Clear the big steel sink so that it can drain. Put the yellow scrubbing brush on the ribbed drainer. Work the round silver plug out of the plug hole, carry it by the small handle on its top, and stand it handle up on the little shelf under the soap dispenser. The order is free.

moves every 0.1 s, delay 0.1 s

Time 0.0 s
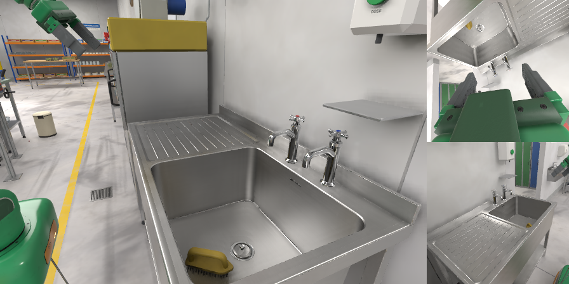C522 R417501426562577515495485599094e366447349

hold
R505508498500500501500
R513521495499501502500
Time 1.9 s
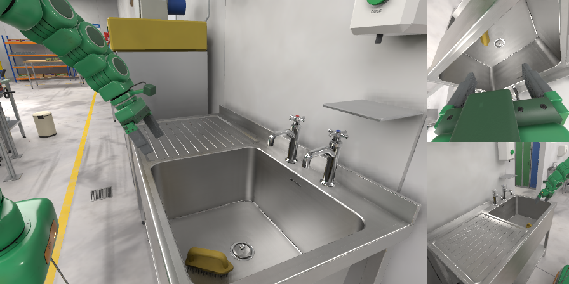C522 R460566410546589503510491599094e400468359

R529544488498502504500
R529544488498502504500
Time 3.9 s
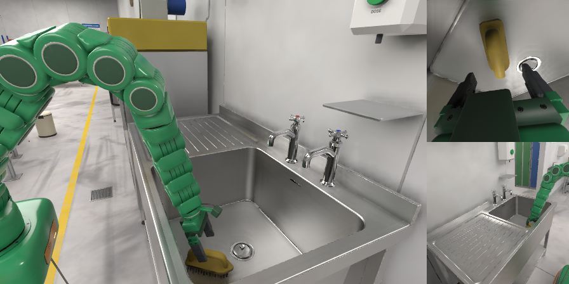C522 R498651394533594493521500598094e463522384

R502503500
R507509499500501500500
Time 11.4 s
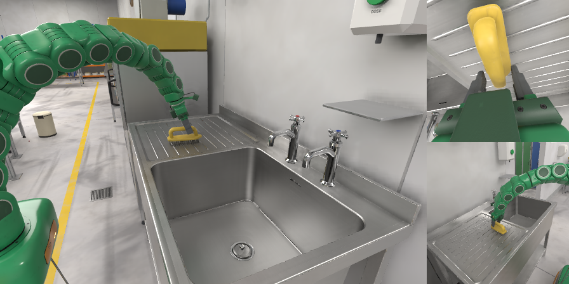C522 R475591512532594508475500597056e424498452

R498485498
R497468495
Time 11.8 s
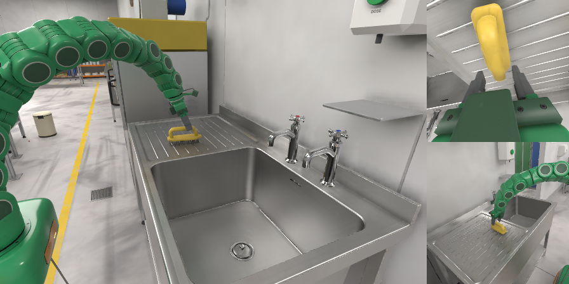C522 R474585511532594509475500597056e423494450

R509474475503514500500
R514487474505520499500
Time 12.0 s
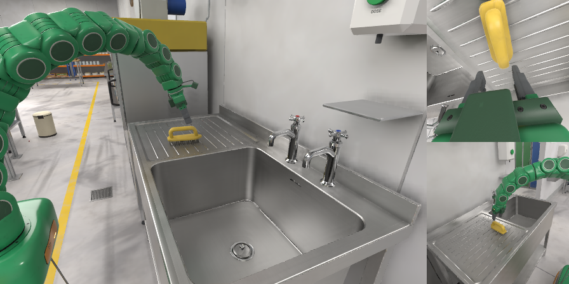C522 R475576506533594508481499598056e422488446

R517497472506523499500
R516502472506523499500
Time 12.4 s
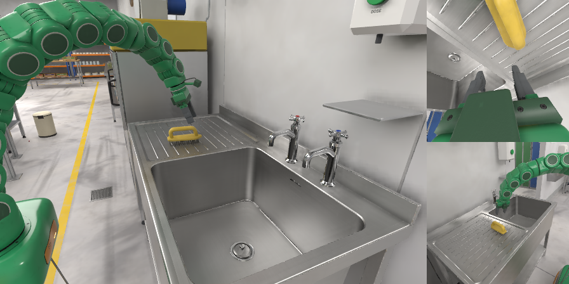C522 R482573495537593505512490599056e425485437

R517504471507523499500
R517504472507523498500
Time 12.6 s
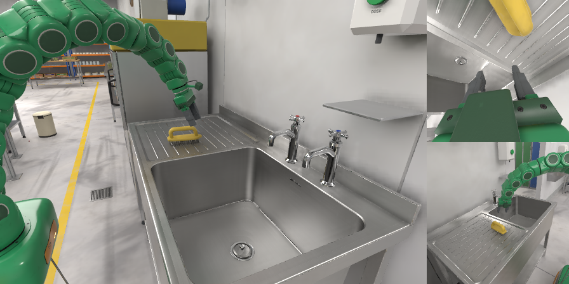C522 R486574489538592504530484594056e427484433

R517504472508523498500
R517504472508523498500
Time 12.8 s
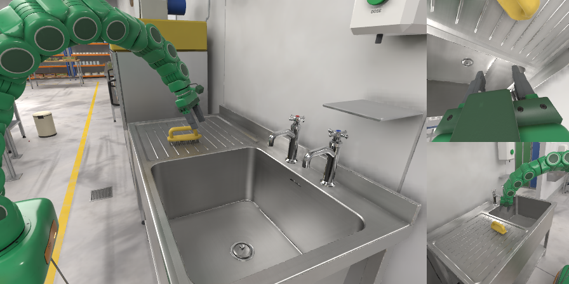C522 R489575482540592502545478587056e429483429

R517506472508523497500
R517507472508522497500e508502485
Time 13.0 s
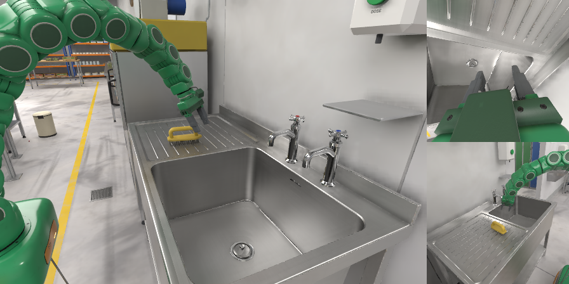C522 R493576476542591501559472576056e431483426

R517509472509522497500
R516511474509522497500
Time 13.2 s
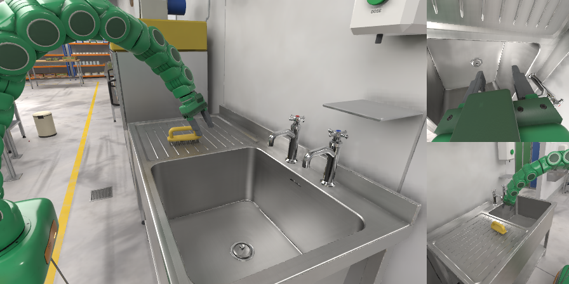C522 R497578470544590499570466563056e432483423

R515513474509522497500
R515513474510523497500
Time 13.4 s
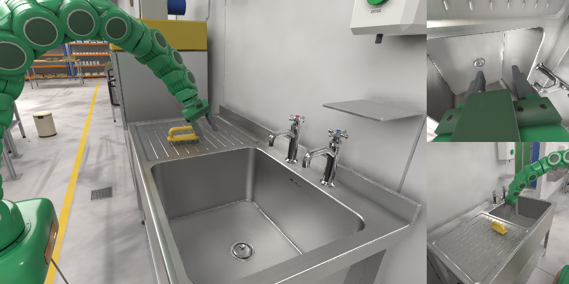C522 R500580464546589498578461549056e434484420

R515515475510522497500
R514517476510522496500
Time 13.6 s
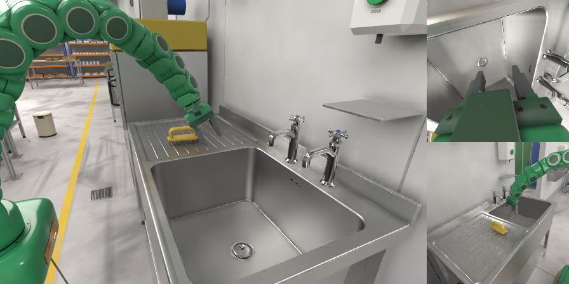C522 R504583459548588497584456532056e435485419

R513519476510522496500
R513520478510521496500
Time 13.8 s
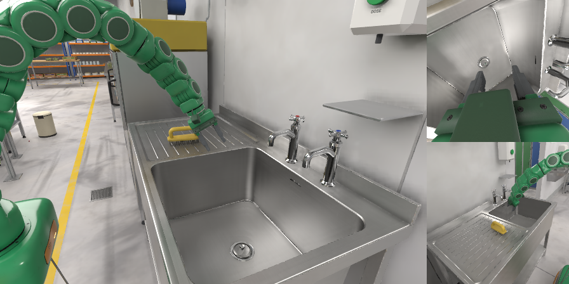C522 R507587453550587495586451514056e436486419

R513521478510521496500
R512522479511521496500
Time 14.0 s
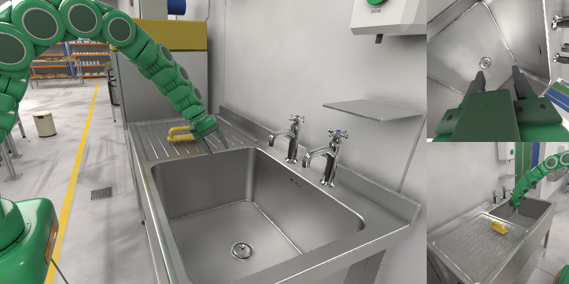C522 R509590450551586494586449501056e437488419

R511524479511522496500
R511525481512521495500
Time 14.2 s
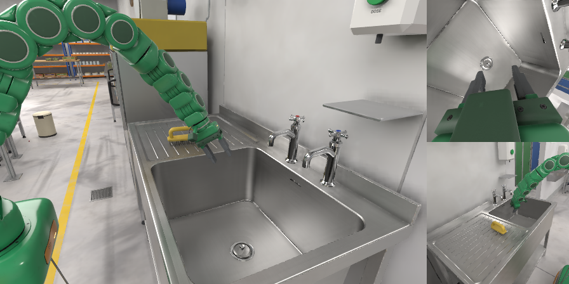C522 R512595445553585493583447483056e438490421

R510525482512521495500e502519513
R510524483512521495500e502521514
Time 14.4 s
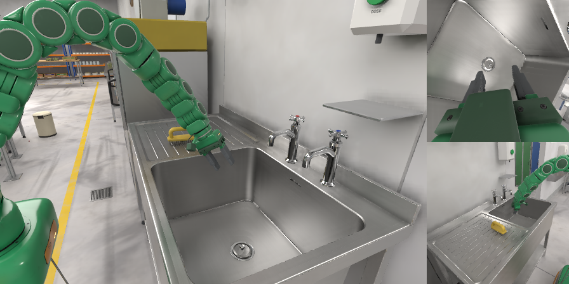C522 R514602440555583491575447461056e439494424

R509525484512521494500e500525517
R509527484512520494500e498529519
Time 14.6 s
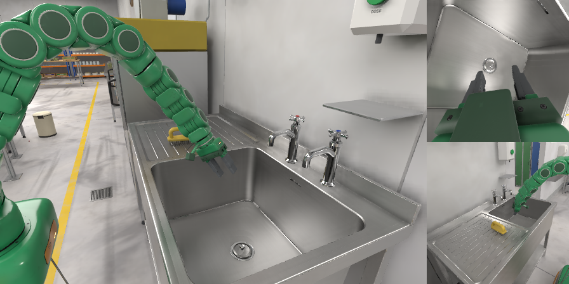C522 R517607436556582490566448446056e440499427

R508528484512520494500
R508527485513520494500
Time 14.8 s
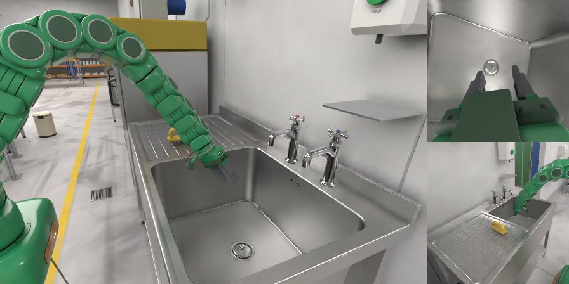C522 R519613433558580488554451432056e439505432

R508527485513520494500
R508527486513519494500
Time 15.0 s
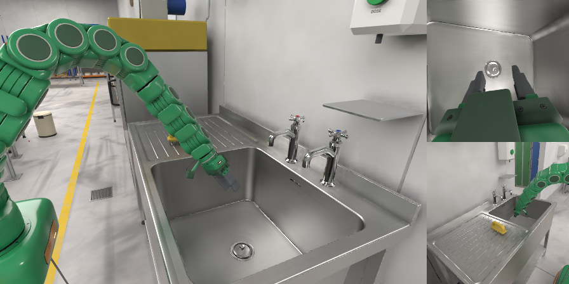C522 R520620430560579487541456420056e439512435

R508527485513519493500
R508527485513519493500
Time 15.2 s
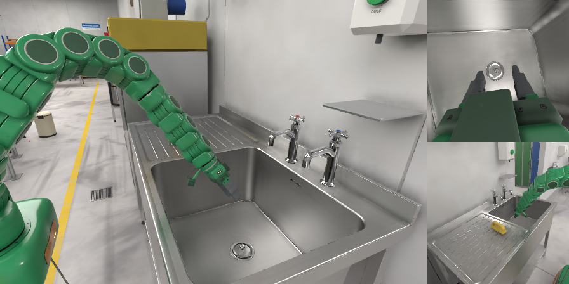C522 R522624428561578486530461413056e439520438

R508527486514519493500
R508526487514519493500
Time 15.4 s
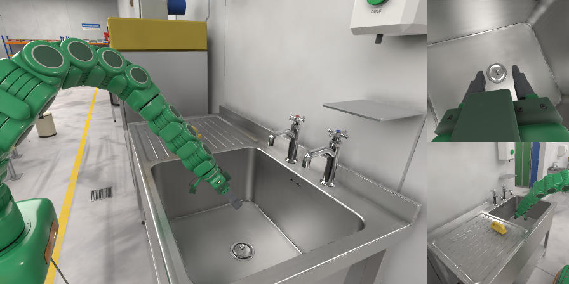C522 R523630425563576485515469406056e438529439

R506520490511514494500
R504514493507509496500
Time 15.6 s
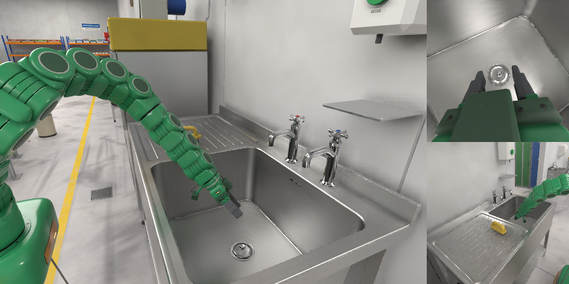C522 R525638421564575483496481402056e438537439

R503510495505506498500
R502509496504506498500
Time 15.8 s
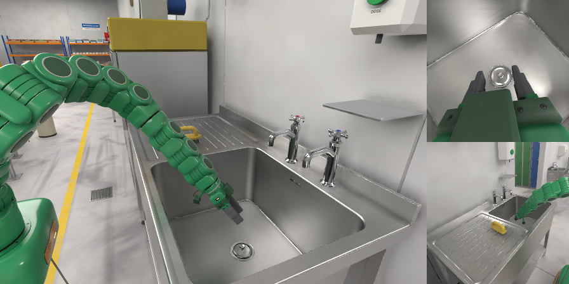C522 R526641420566573483489487402056e437542439

R501509495504506498500
R502510496505506498500
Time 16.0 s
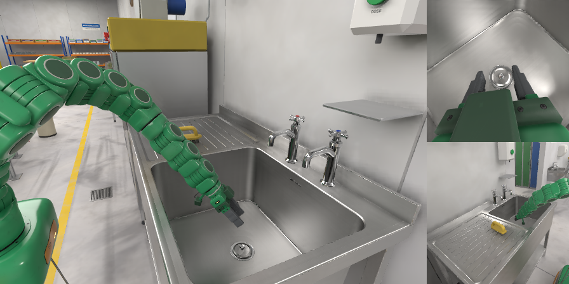C522 R527643419566573482484490402056e437544438

R502512497504505498500
R502514497503503498500
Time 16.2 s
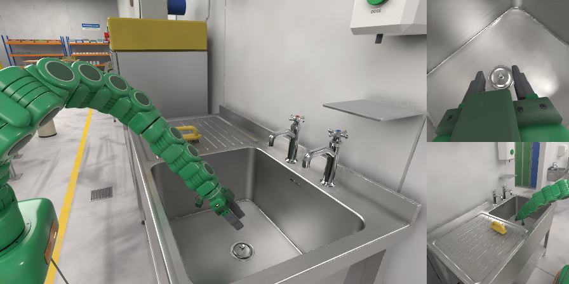C522 R527645418566573481479494402056e437546437

R502515497502502498500
R502515497503503498500
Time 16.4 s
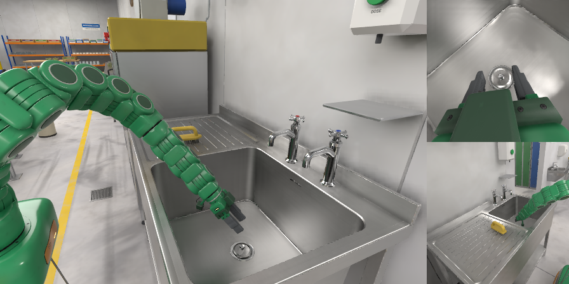C522 R527648417566573481477496403056e439549437

R502515497503503498500
R501519497
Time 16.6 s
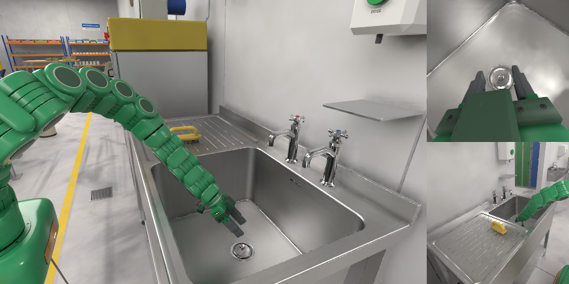C522 R528652416567572481474498403056e440551436

R501524498
R500520498
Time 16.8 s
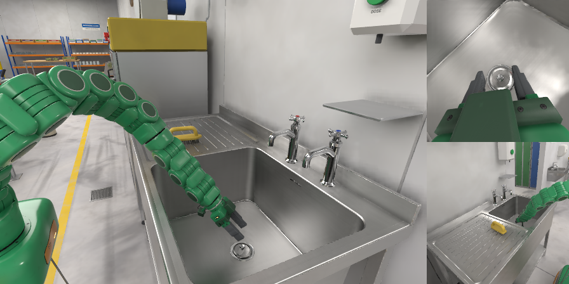C522 R528656416567572481473500404056e442554435

hold
hold
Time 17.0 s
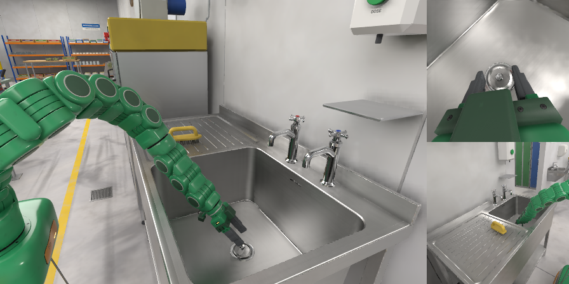C522 R528661415567572481473500404056e444557434

hold
hold
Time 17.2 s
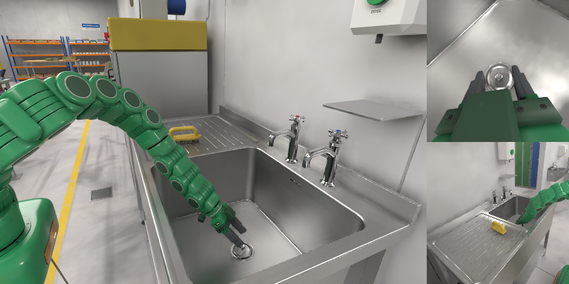C522 R528661415567572481473500404056e444558434

R501500500
R501502500
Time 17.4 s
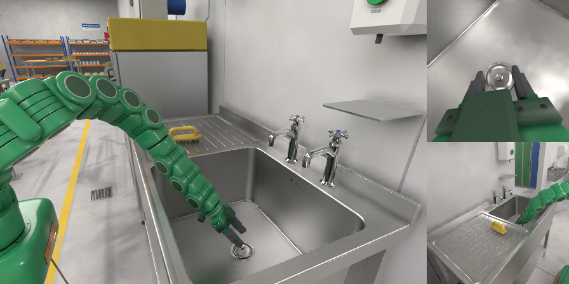C522 R528661415567572481473500404056e444557434

R501508499
R502515499e513507497
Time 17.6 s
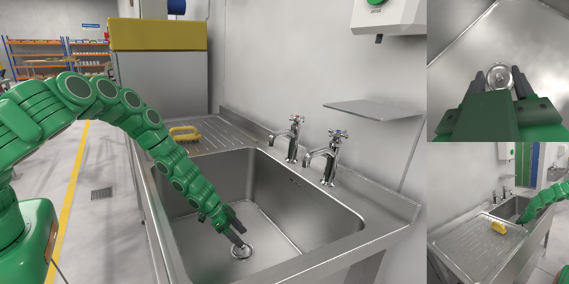C522 R529661415567572481473500404056e445558434

R503518499501501501500
R503518500
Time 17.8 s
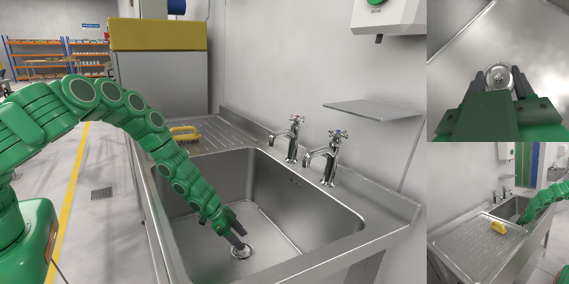C522 R529665415567572481473500404056e447559433

R503513500
R502509500
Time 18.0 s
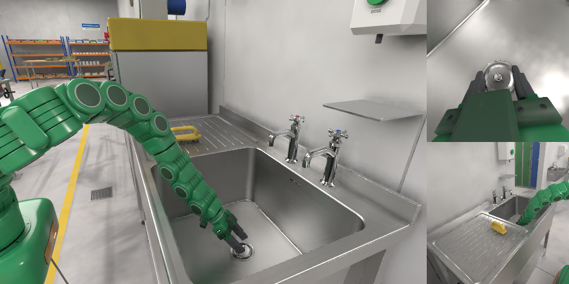C522 R530669415566572481472500404056e451561432

R501505500
hold
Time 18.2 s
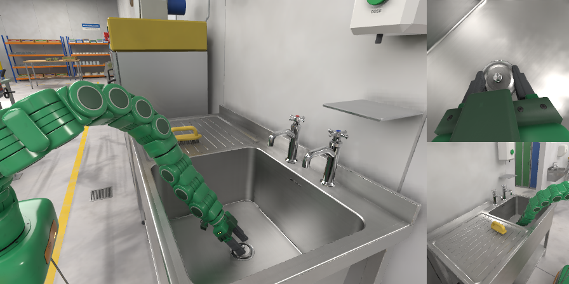C522 R530671415567572481472500404056e452563431

hold
hold
hold
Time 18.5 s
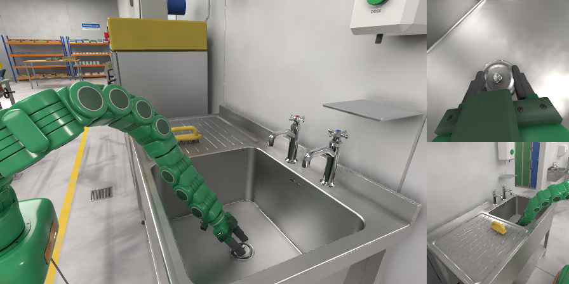C522 R531671415567572481472500404056e452563431

R500500501500500500460
R500500500500500500460
R499500500500500500460
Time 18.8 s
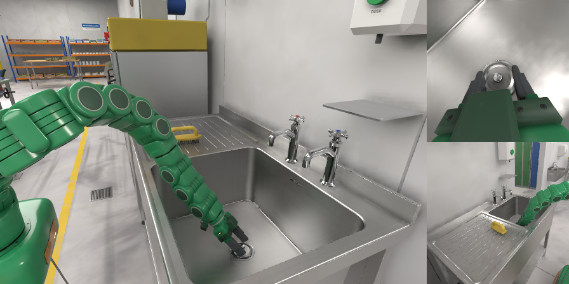C522 R531671415567572481472500404052e452563431

R499500500500500500463
hold
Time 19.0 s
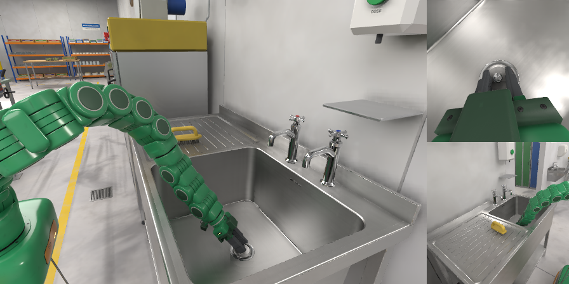C522 R530671415567572481472500404024e452563431

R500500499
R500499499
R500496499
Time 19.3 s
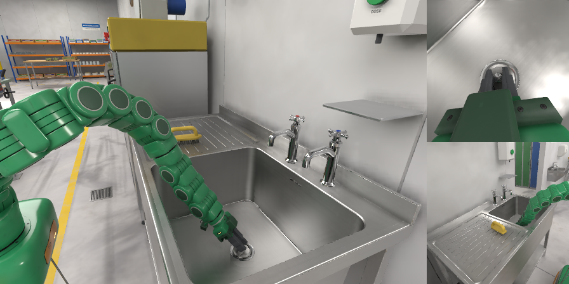C522 R530671415567572481472500404020e452563431

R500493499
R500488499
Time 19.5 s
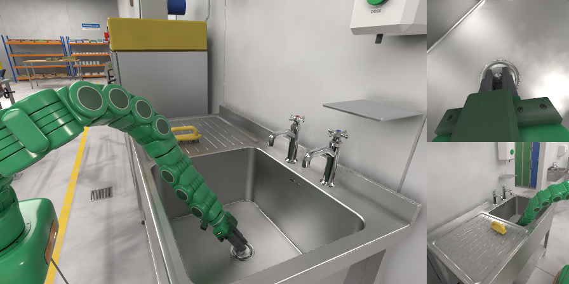C522 R530670415566573481472501404020e452563431

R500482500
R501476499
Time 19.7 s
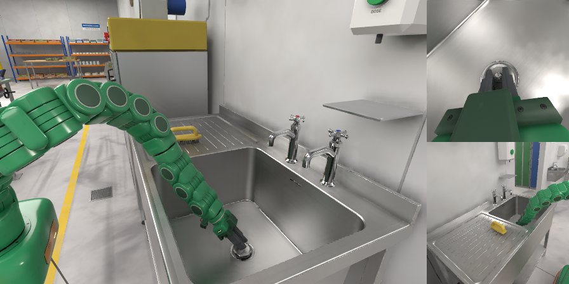C522 R530669415566572481472500404020e451562432

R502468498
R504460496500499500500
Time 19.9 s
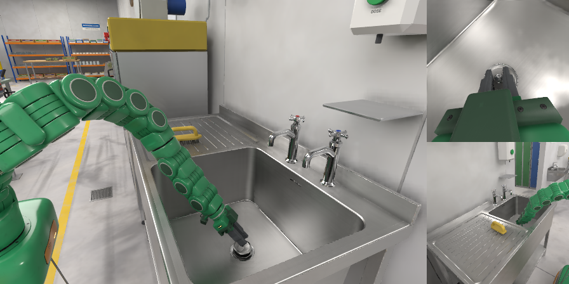C522 R531663415567572481472501404021e449558433

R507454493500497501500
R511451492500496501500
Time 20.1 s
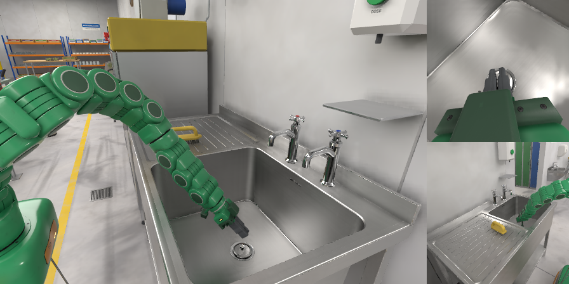C522 R532653414567572482474500404000e447552433

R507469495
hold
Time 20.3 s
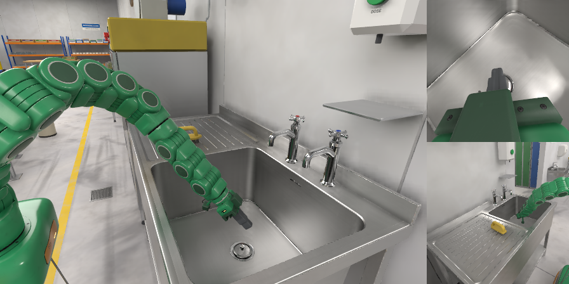C522 R534642412567573484476500403000e446544432

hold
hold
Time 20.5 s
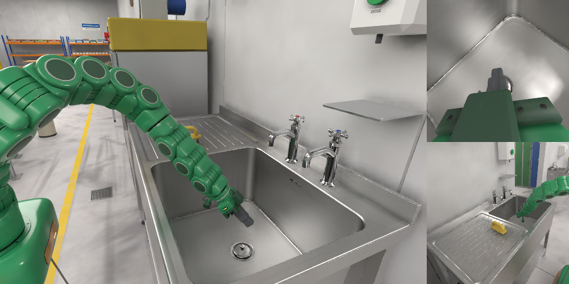C522 R534642412567573484477500403000e446541431

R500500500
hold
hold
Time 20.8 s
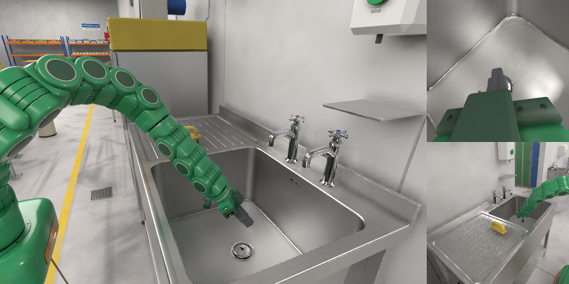C522 R534642412567573484476500403000e446541431

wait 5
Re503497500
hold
